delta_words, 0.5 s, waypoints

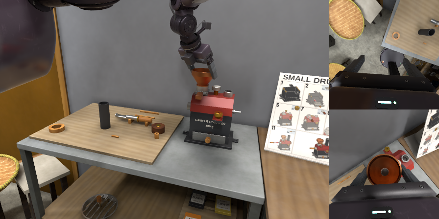R 148 176 843, 43 82 38, 67 0 -74, 89. L -527 86 809, 0 100 0, 100 0 -6, 110. Base. Camera 439, 1 36 93, 100 -2 0

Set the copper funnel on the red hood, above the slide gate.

R left 1 tipaway 0 open 13 B500500500
